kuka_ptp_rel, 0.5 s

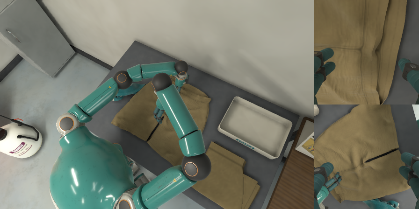R joints 147 50 -84 89 123 -105 -100, 448 -62 318, -2 -12 -99, -99 14 0, 103, tips 0 -61 147, 12 59 147, -12 59 147. L joints 120 28 -94 40 -74 82 47, 673 73 66, 4 2 -100, 98 18 5, 98, tips 0 58 145, 12 -57 147, -12 -57 147. Torso joints 395. Base. Camera 248 -315 1170, 20 34 -92, 72 -69 -10

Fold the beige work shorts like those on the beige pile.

R: PTP_REL {A1 -0.08, A2 0.33, A3 1.10, A4 4.31, A5 1.62, A6 2.91, A7 6.25}
R: GRIP(90.1)
R: SET_thumb({thumb_x 0.0, thumb_y 5.6, thumb_z -0.1})
R: SET_index({index_x 0.0, index_y -0.4, index_z -0.9})
R: SET_middle({middle_x 0.0, middle_y -1.7, middle_z -1.1})
L: PTP_REL {A1 3.44, A2 5.55, A3 0.38, A4 9.74, A5 -1.10, A6 0.31, A7 -0.26}
L: GRIP(100.0)
